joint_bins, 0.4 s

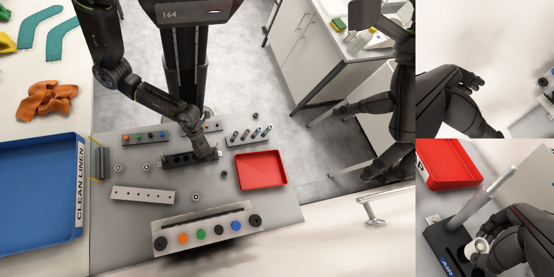R joints 4 16 -54 94 -13 -52 43, 373 3 70, 2 1 -100, 93 36 2, 19, tips 13 23 104, 20 54 105, 5 54 105, -8 34 48, -18 35 43. L joints 133 41 -115 104 89 -68 62, 547 157 595, 0 0 -100, -100 0 0, 81, tips 13 10 103, 18 -89 104, 3 -90 105, -11 -90 102, -24 -88 86. Torso joints 927. Base. Camera 591 -86 829, -34 14 -93, 20 98 8

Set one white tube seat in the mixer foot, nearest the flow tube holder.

127 128 128 127 127 129 129 12 128 128 128 128 128 128 128 128 128 127 129 127 128 128 128 128 128 128 128 128 128 128 255 128 128 128 128 128 128 128 128 128 128 128 128 128 128 128 128 128 128 128
